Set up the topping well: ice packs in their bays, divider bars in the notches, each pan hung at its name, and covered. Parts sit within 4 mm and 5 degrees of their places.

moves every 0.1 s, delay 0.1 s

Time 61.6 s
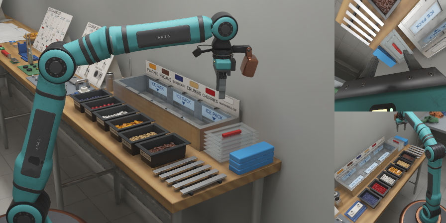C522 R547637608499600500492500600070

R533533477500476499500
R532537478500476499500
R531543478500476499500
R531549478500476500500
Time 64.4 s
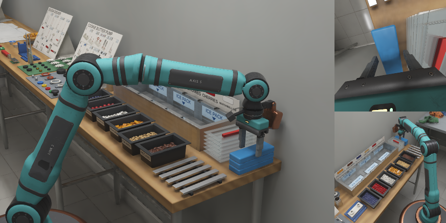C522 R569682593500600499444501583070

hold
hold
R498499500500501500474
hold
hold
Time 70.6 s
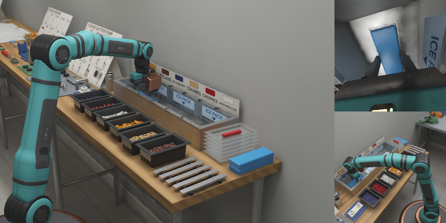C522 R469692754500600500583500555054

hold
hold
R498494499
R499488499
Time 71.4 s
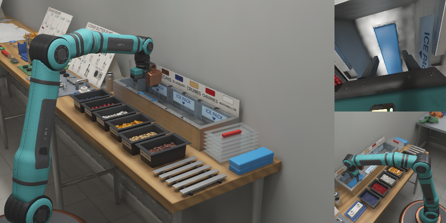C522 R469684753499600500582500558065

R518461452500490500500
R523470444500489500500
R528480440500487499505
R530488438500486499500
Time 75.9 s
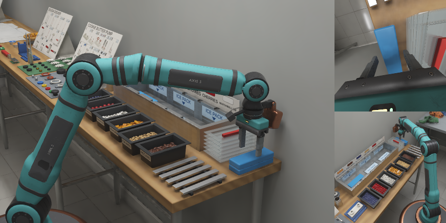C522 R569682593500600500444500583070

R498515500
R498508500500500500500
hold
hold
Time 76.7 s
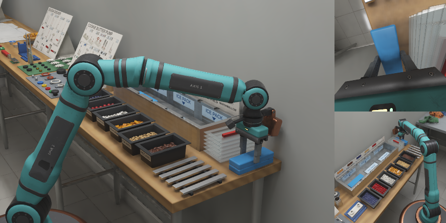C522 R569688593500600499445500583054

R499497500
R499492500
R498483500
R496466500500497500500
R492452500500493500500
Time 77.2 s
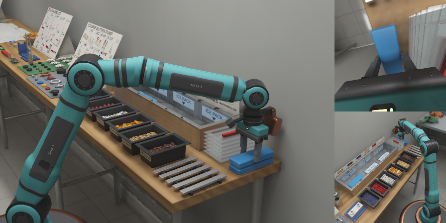C522 R569685593499600499444500583054

R485440502500489500500
R477438506500487500500
R467441512501484500500
R460447520501483500500
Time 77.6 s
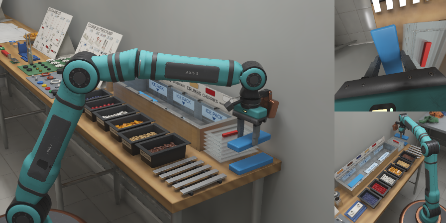C522 R564667594500600499434500575054

R455460530500481500500
R454473541500480500500
R458488550500478500500
R462498556501478500500
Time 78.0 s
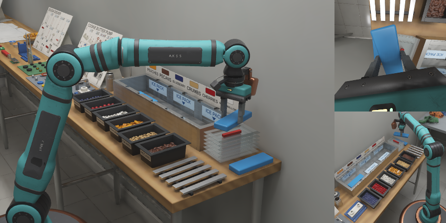C522 R551655603500600499421501561054

R466505559501477500500
R468508560501477500500
R468509560501476500500
R469509559501476500500
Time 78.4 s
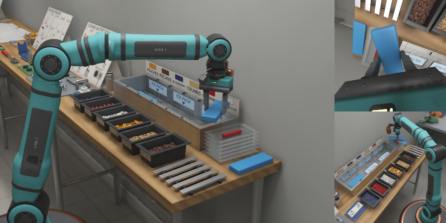C522 R538656625500600499406501534054

R469509559501476500500
R469509559501476501500
R469509560500476501500
R469509561501476500500
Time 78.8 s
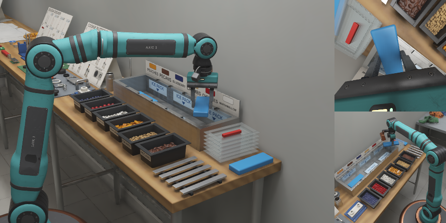C522 R529659643500600499401500510054

R469510562501477500500
R468509562501477500500
R468509562501478500500
R468510562501479500500
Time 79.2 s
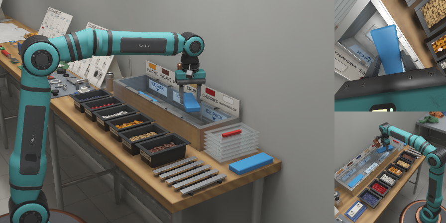C522 R518663666500600499402500479054

R469512562501481500500
R470515561501482501500
R472521560500483501500
R474527557501485500500
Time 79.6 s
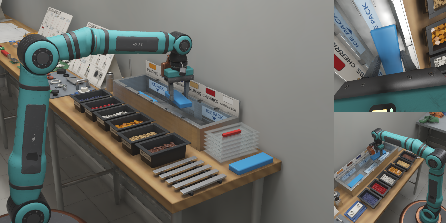C522 R508667684500600499409500460054

R480536549501488500500
R486541538501492500500
R493537525
R497527513
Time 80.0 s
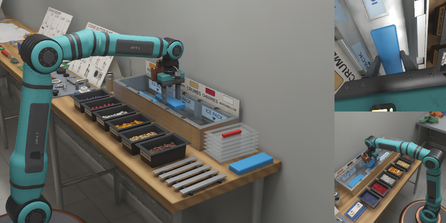C522 R501678702500600500416500446054

R499514505501499500500
hold
R499501501
hold
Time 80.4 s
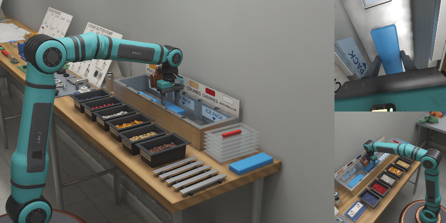C522 R501686705500600500417500444054

hold
hold
R499505499499500500500
R500511499
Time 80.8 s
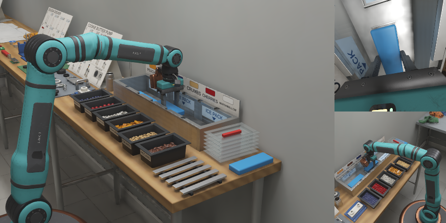C522 R501686705500600500417500444054

R500515500
R500514500
R499508499
R499503499
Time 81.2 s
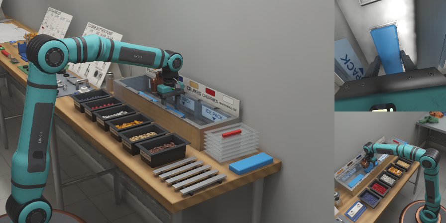C522 R501692705500600499417499444054

hold
hold
R498500500500500500511
hold
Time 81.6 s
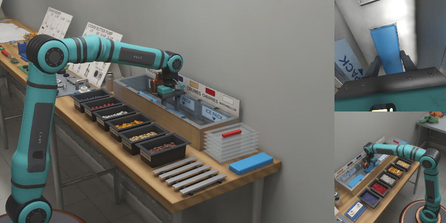C522 R501692705500600499417500444058

hold
hold
R499495499
R499488499
R500475496500502500500
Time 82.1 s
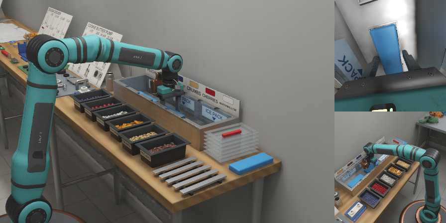C522 R501692705500600499417500444065

R502461491500504500500
R505452480500508500500
R510452465500511500500
R516458452500515500500
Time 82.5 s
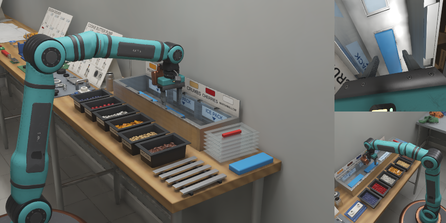C522 R502679701500600499414500449065

R522467443500517500500
R525476439500519499505
R528484437499520499500
R529488436499522500500
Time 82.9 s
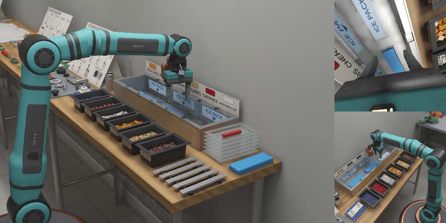C522 R510669682500600500405500467070

R530490436499523500500
R531491437500524500500
R530492437500524499500
R530492438499524499500
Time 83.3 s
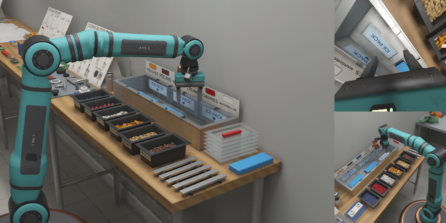C522 R522665658500600500400500497070

R529492438499524499500
R530492439499524500500
R529493438500525500500
R530492438500525500500
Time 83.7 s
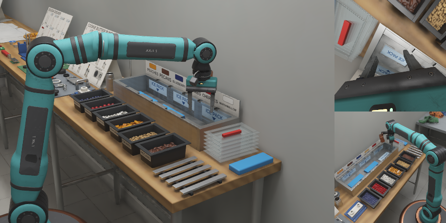C522 R531663640500600500402500522070

R530492437499525499500
R531492437499524499500
R531492437499523499500
R530492436499523500500
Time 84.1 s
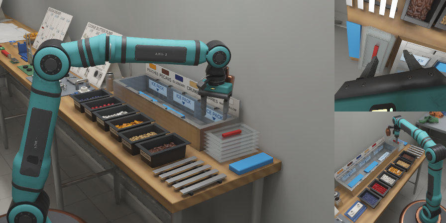C522 R543661617500600500415500552070

R531492436499522500500
R530496441499520500500
R531504449500517499500
R530519462500515499500
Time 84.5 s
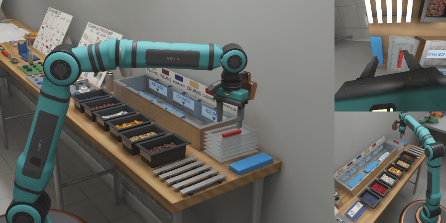C522 R552659598500600500428500569070

R531537476500515500500
R531550490499513500500
R528555500499511500500
R522549506
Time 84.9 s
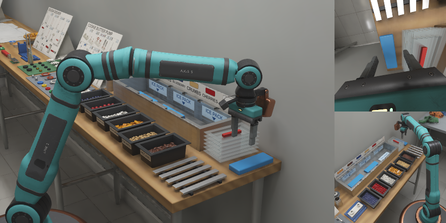C522 R563672591499600500441499581070

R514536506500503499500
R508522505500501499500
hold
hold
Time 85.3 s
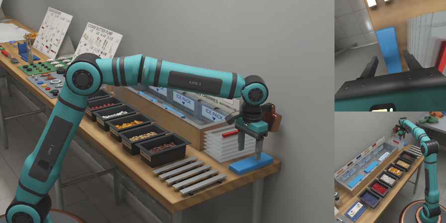C522 R569684593500600500444500583070

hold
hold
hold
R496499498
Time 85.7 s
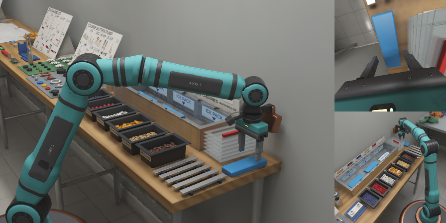C522 R569685593500600500444500583070

R494499497500501500500
R492498496
R492498496
hold
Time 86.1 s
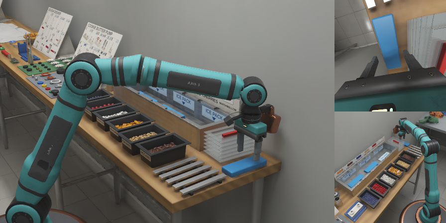C522 R567685592500600500445500584070

hold
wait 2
R496501498
R494505497
R493513496
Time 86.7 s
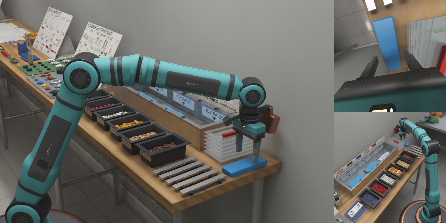C522 R566685592500600500445500584070

R494520497
R496520498
R498515499
R498508499
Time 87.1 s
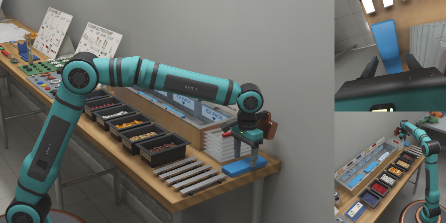C522 R565691591500600500445500584070

R499504499
hold
R499499500
R499498500500501500474
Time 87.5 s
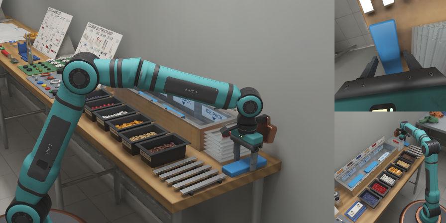C522 R565693590500600500445500584070

hold
hold
hold
hold
hold
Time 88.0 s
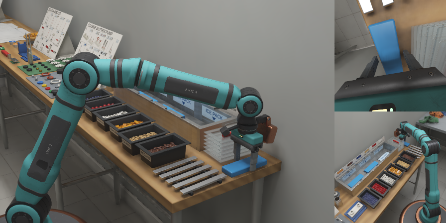C522 R565693591500600500446500584070

hold
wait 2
R499492500
R498483500500499500500
R498467500500495500500
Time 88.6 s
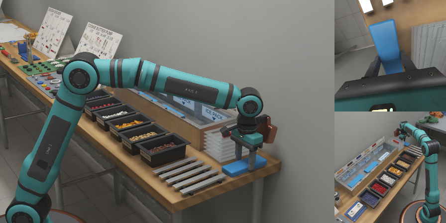C522 R565693591500600500446500584054

R497452500500491500500
R494440502500486500500
R491433504500483500500
R487433508500480500500
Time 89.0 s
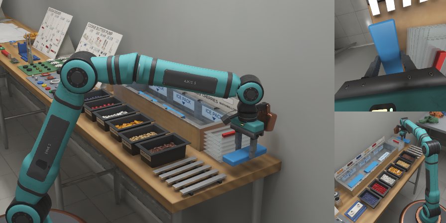C522 R564677591500600500437500577054

R484438513500478500500
R480451522500477500500
R478465531500477500500
R476480540500478500500
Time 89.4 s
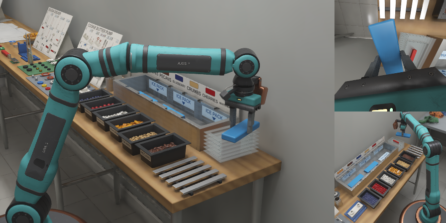C522 R560659595500600499421500561054

R476490545500477500500
R475496547501477500500
R476498547501477500500
R476498547501477500500
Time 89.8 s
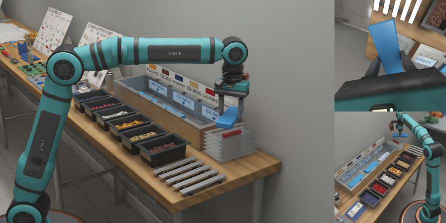C522 R552655609500600499407501537054

R477498547500476500500
R477498547500476500500
R476498547500476501500
R476498548501477501500
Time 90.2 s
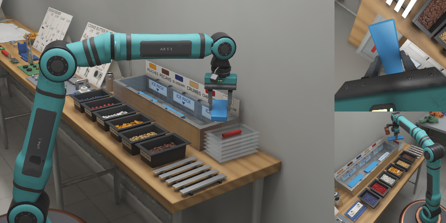C522 R544655626501600499401501510054

R475498549501477500500
R474498550501477500500
R474501551501477500500
R477511548500478500500
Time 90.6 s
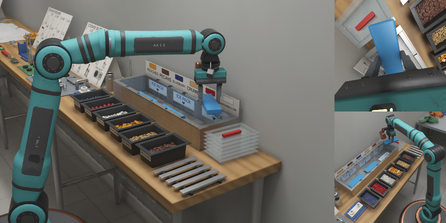C522 R536655642500600500402500483054

R481525543500479500500
R487541534501480500500
R492553525501481501500
R496558516501485501500
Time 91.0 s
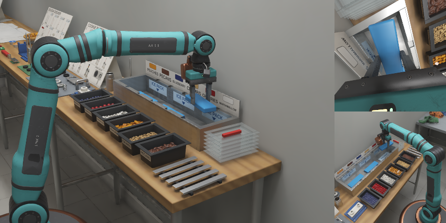C522 R529665659500600500410500455054

R498556510500489500500
R499544505
R500530502
R500515500
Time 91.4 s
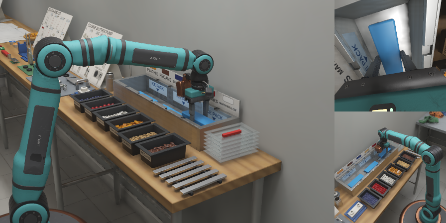C522 R529682662500600500416500445054

hold
hold
R499498500
hold
hold
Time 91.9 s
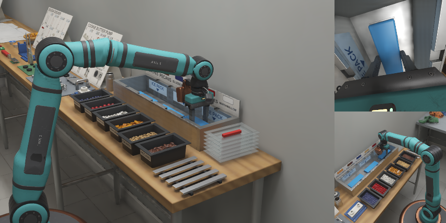C522 R529686662500600500417500445054

R499504500
R500511499
R500515499
R500514499
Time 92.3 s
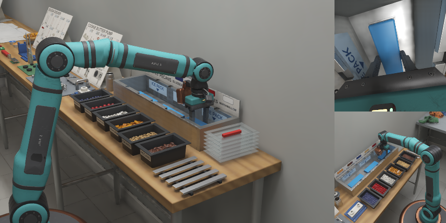C522 R530689662500600500417500445054

R498509499
hold
hold
hold
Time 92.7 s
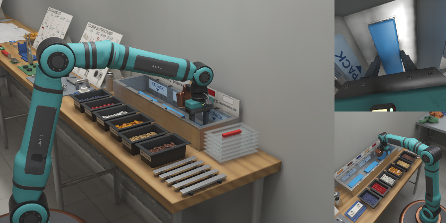C522 R530692662500600500417500445054

R499498500
hold
hold
hold
R499499499500500500511
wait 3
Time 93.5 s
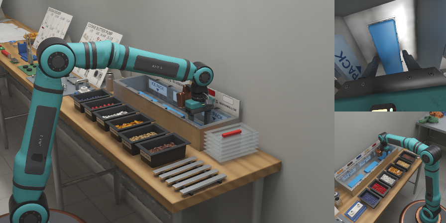C522 R530692662500600500417500445065

R499498500
R499493500
R499486500
R498470498501503499500
R498455494502507499500
R496444484503513499500
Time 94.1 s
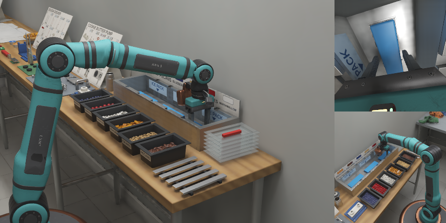C522 R530688662500600500416500445065

R495442473504518499500
R494451460505521499500
R494462452506523499463
R495477447506524499500
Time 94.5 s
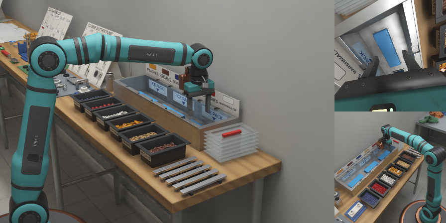C522 R529670655502600504408503462065

R496487446506524499500
R497496446506524499500
R497502447506523499500
R498505448506523499500
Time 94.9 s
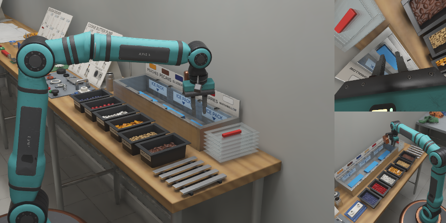C522 R528664637505599511401506489028

R498507450505524498500
R498506450505524498500
R498507450505524499500
R498507449506524499500
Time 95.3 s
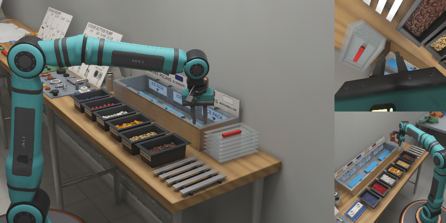C522 R527667619510598516402507518028

R498508449506524499500
R498507448506523498500
R498507447505523498500
R499509444505523499500
